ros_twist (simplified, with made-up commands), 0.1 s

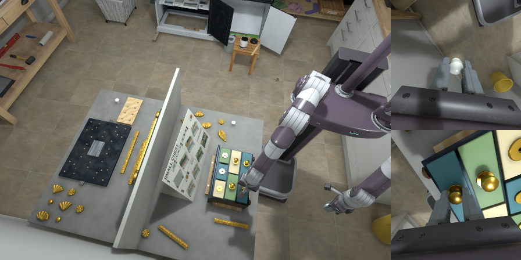R 496 -334 132, 1 0 -100, -14 -99 0, 26. L 478 52 202, 0 0 -100, -82 57 0, 26. Base. Camera 863 -513 1255, -47 -13 -87, -31 95 3

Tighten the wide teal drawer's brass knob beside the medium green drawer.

right_twist: {linear: {x: 0.000, y: 0.000, z: 0.000}, angular: {x: 0.00, y: 0.00, z: 0.00}}
right_gripper: {position: 0.000}
left_twist: {linear: {x: 0.000, y: 0.000, z: 0.000}, angular: {x: 0.00, y: 0.00, z: 0.00}}
left_gripper: {position: 0.001}
cmd_vel: {linear: {x: 0.000, y: 0.000}, angular: {z: 0.00}}
